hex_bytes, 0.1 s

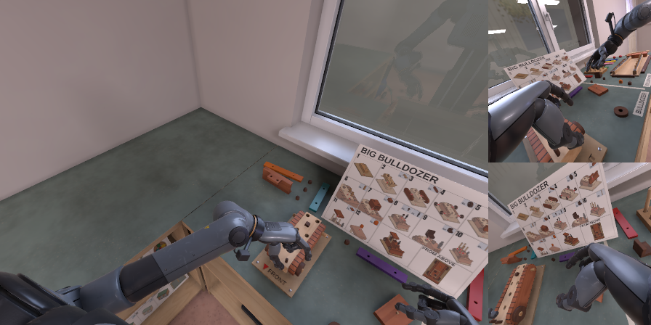R 376 585 178, -70 49 51, 70 37 60, 34, tips 17 12 123, 27 81 125, 6 44 75, -13 40 67. L 132 602 280, 37 89 -27, -91 29 -29, 37, tips 17 -9 124, 27 -83 125, 6 -44 75, -13 -40 67. Base. Head 24 42. Camera 728, 0 67 74, 100 0 0

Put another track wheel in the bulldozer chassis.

800800800800800800A508008008008008008008008008008008008008847D083C7A876688F9B8800800800800800800800800800800800800800800800800800
